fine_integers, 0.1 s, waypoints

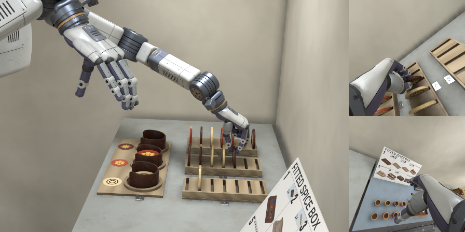R 586 -215 1217, 0 0 -100, 100 0 0, 96, tips 15 -12 123, 21 106 124, 4 106 125, -13 107 122, -28 104 102. L 639 431 877, 0 0 -100, -93 -38 0, 5, tips 15 -35 125, 24 -55 126, 6 -55 126, -10 -40 66, -21 -39 60. Base. Camera 1105 -1005 1511, -40 85 -33, 90 44 2
58634,-21542,121681,22213,22215,2,9600,1496,-1203,12307,2111,10564,12424,396,10633,12533,-1254,10668,12163,-2813,10436,10223,63919,43072,87742,-26076,17516,-31,465,1509,-3538,12497,2434,-5499,12602,599,-5508,12594,-972,-4008,6609,-2122,-3897,5968,0,0,0

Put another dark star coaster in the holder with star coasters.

58625,-21545,121561,22212,22215,-1,9600,1492,-1200,12307,2112,10562,12425,393,10631,12533,-1256,10666,12164,-2815,10434,10224,63890,43023,87703,-26082,17488,-32,0,1509,-4238,12297,2334,-5099,12502,599,-5408,12494,-973,-4007,6615,-2101,-3900,5978,-9,27,5
